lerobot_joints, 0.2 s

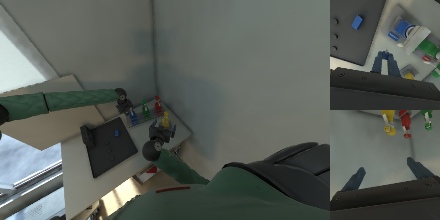R joints -7 13 -44 140 -63 -96 54, 491 -130 348, 77 -52 -36, 56 83 0, 110. L joints 82 34 -108 97 79 -68 -85, 760 105 210, 0 -1 -100, 47 -88 0, 15. Torso joints 945. Base. Camera 137 -20 902, 63 -19 -75, -29 -96 0
{"right_j1.pos": -6.6, "right_j2.pos": 13.0, "right_j3.pos": -43.6, "right_j4.pos": 139.8, "right_j5.pos": -63.1, "right_j6.pos": -95.9, "right_j7.pos": 54.2, "right_grip.pos": 100, "left_j1.pos": 81.6, "left_j2.pos": 33.6, "left_j3.pos": -108.2, "left_j4.pos": 96.8, "left_j5.pos": 79.4, "left_j6.pos": -68.0, "left_j7.pos": -85.4, "left_grip.pos": 13, "t1.pos": 945.0, "forward.pos": 0.0, "left.pos": 0.0, "turn_left.pos": 0.0}

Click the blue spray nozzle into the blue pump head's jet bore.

{"right_j1.pos": -6.5, "right_j2.pos": 12.9, "right_j3.pos": -43.6, "right_j4.pos": 139.8, "right_j5.pos": -63.1, "right_j6.pos": -96.0, "right_j7.pos": 54.1, "right_grip.pos": 100, "left_j1.pos": 82.4, "left_j2.pos": 31.4, "left_j3.pos": -108.7, "left_j4.pos": 95.6, "left_j5.pos": 80.7, "left_j6.pos": -68.0, "left_j7.pos": -98.6, "left_grip.pos": 8, "t1.pos": 943.7, "forward.pos": 0.0, "left.pos": -0.1, "turn_left.pos": 0.0}
